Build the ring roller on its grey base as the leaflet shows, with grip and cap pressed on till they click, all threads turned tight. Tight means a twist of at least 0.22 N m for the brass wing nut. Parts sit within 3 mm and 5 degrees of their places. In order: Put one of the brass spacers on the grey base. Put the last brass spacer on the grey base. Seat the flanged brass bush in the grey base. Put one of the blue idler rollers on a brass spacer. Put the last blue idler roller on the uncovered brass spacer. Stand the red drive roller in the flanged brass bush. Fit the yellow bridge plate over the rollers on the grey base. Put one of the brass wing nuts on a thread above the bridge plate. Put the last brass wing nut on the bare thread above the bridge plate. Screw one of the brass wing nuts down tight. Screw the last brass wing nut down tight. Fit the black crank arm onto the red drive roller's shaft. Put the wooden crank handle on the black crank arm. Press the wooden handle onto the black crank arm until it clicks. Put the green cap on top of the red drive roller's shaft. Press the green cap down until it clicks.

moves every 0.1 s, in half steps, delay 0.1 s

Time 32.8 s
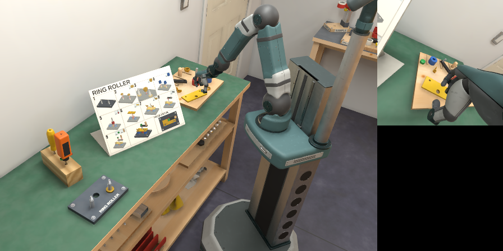C538 R530755655492600495453501588024t517519606i517574608m506543574e581630594

R543552627503518497500
R544554618504516499500
R544552604504514499500
R536546581502510499500
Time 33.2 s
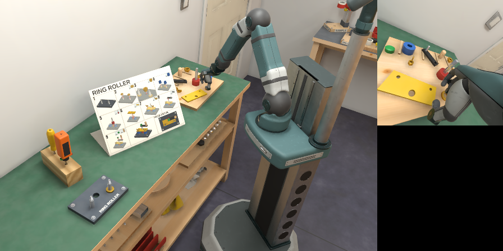C538 R538766681493600496465501594024t517519606i517574608m506543574e578641612

R525540551502506499500
R515528527502504499500
R507512510
R503502503
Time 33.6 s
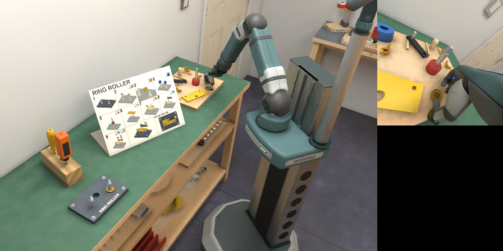C538 R544774693494600497470501595024t517519606i517574608m506543574e579649621

hold
hold
R502508499
R501516497
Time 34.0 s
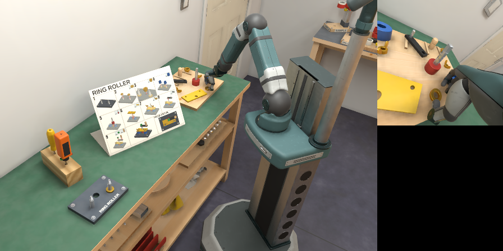C538 R544774693493600498471500596024t517519606i517574608m506543574e579650621

R499520498
R500518500
R500512500
hold
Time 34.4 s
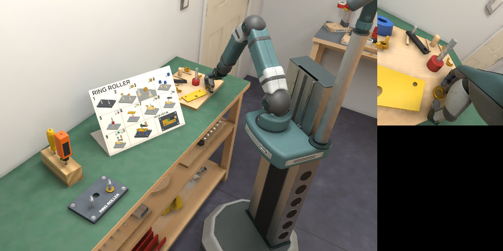C538 R544778693493600498471500596024t517519606i517574607m506543574e578652623

Ri499501500
Rt500504500i500495500
hold
hold
Ri500501500
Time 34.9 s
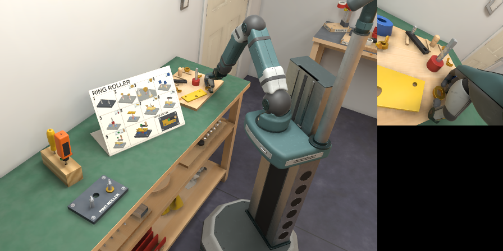C538 R544778693493600498471500596020t517522606i517572607m506543574e578652623

Rt501503500
hold
Rt501503500
hold
Rt500503501
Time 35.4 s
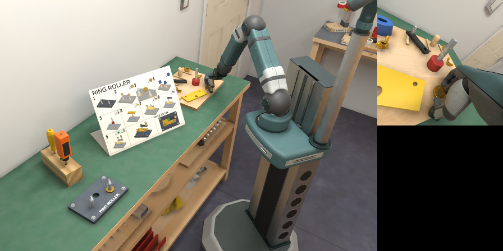C538 R544778693493600498471500596018t517525606i517573607m506543574e578652623

hold
Rt500499500i500498500
Rt500502499i501495499m500500497
Rt500505498i501492498
Rt500506498i501492498m500500497
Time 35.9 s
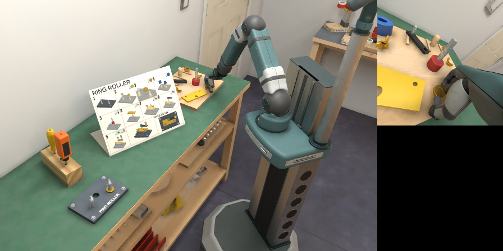C538 R544778693493600498471500596017t517526606i517573607m506543574e578652623

Rt501507498i501494498m500500497
Rm500500497
Ri501494499m500500497
Rt500507498i501493498m500500497
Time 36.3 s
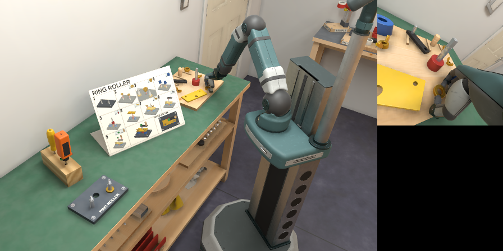C538 R544778693493600498471500596013t518528605i517569606m506543569e578652624

Rm500500497
Rm500500497
hold
R499500498t500507498i501492498m500501498
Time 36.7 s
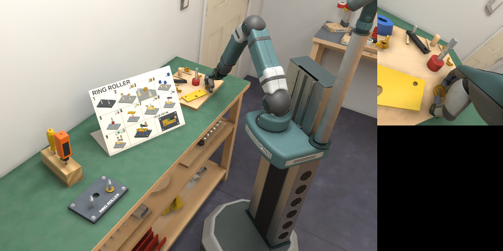C538 R544778693493600498471500596013t518528605i517569607m506543565e578652624

R498486494
R493470483500498500500
R480454458500492500500
R469446430500488500500
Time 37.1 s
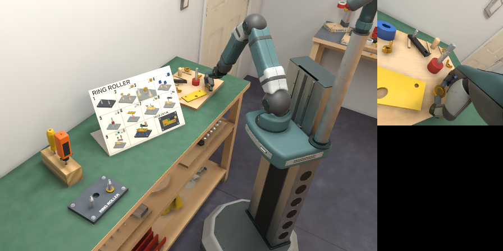C538 R543774690493600498469500595013t518528606i517568607m506544564e578649621

R464444407500484500500
R462444395500482500500
R462444386498480501500
R460446382497480499500
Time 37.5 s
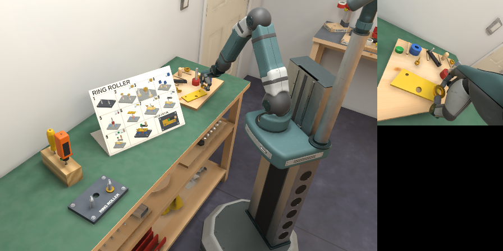C538 R536762670494600498458499591013t518528606i517568607m506544564e578638607

R460450381497478499500
R460452381498476501500
R459458379500472500500
R458462375498470501500
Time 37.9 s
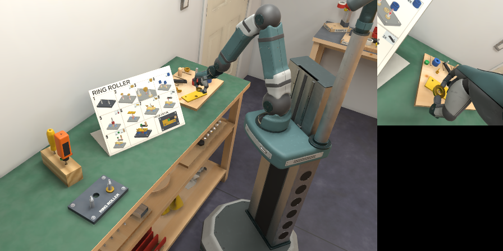C538 R528751645494600497443499582013t518528606i517568607m506544564e582628589

R454466374497468499500
R448472376497466499500
R438480377498464501500
R426486381498464501500
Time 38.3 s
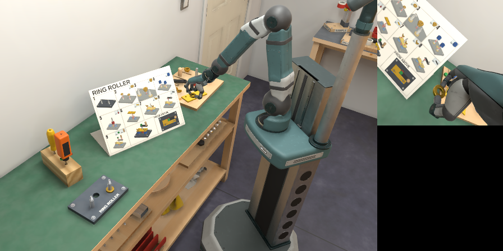C538 R519744619496600496425500566013t518528606i517568607m506544564e588623574

R417494384498464501500
R413498385498464501500
R412502388498466501500
R414506387498466501500
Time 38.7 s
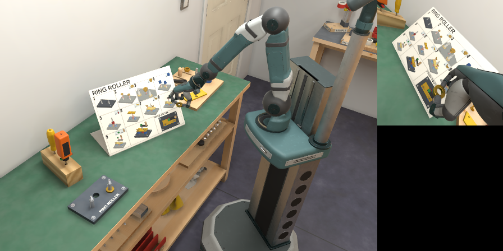C538 R503743596498600494410500544013t518528606i517568607m506544564e585623570

R415508384498468501500
R418510381498470501500
R422512382499470503500
R424512381499472503500
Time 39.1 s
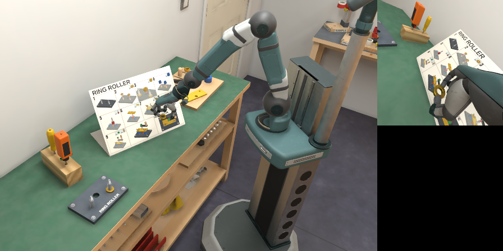C538 R485745573500600494402501522013t518528606i517568607m506544564e574626567

R424512381498474501500
R426514381498474501500
R428516380499476503500
R430516380499478503500
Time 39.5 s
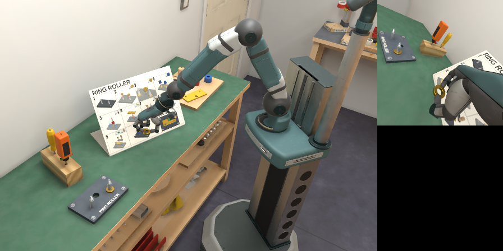C538 R470748549501600494400501502013t518528606i517568607m506544564e561632561

R430516380498480501500
R429518382498480501500
R427520385499482503500
R426520385499484503500
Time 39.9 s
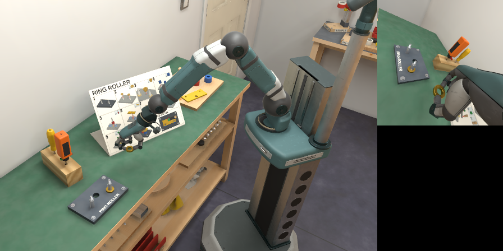C538 R454752525502600494401501487013t518528606i517568607m506544564e549641552

R426520387498484501500
R428520386500486500500
R431520383499486503500
R438520383499486503500
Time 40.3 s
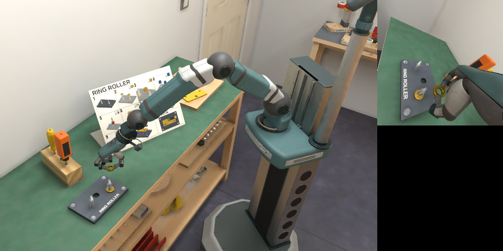C538 R439756501503600494403501476013t518528606i517568607m506544564e538656541

R446522391499488503500
R455524405499490503500
R472524431498492501500
R485524459
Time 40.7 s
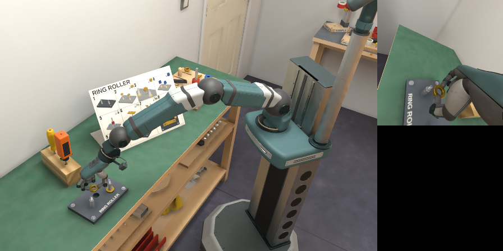C538 R428760480503600494405501468013t518528606i517568607m506544564e530676531

R494514481
hold
hold
hold
R501500502
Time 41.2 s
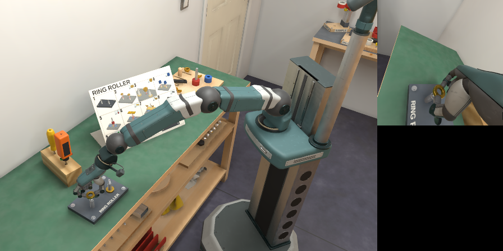C538 R427763476503600494406501467013t518528606i517568607m506544564e528684528

hold
R501504502
R501510502
R501518502
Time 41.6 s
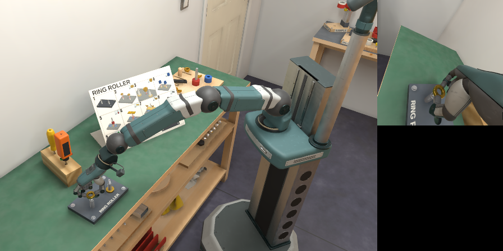C538 R427763476503600493406500467013t518528606i517568607m506544564e528684528

R501522502
R500520500
R500516500
R500512500
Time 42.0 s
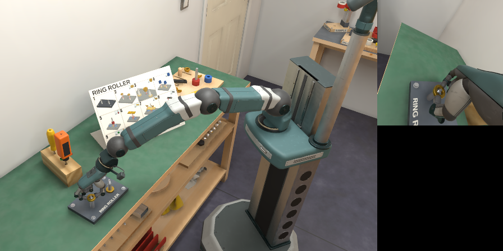C538 R427767477503600494406501467013t518528606i517568607m506544564e528686528

R500510500
R500516500493510498500
R501524502484522497500
R501528502480528496500
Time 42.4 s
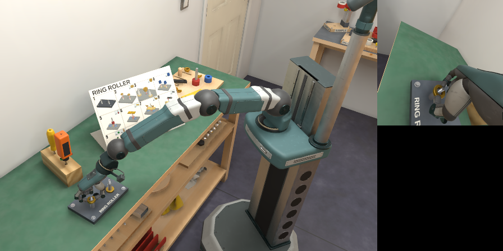C538 R427770476503600491405500470013t518528606i517568607m506544564e527688528

R501528502480528496500
R501526502487518498500
R501522502494508500500
R501516502497504499500
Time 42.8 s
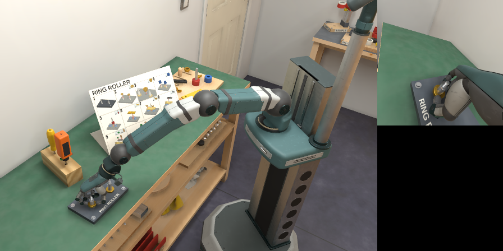C538 R427776476503597477401500487013t518528606i517568607m506544564e527689528

R500510500
R500504500
hold
hold
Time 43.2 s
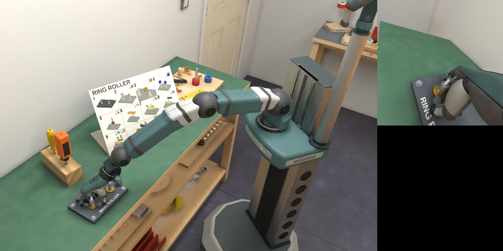C538 R427778476503597476401501489013t518528606i517568607m506544564e527690528

Rt499506498i501494497m500501499
Rt500502499i501498499m500500499
Rt500499500i500501500m500499500
Rt500496500i500503500m500499501
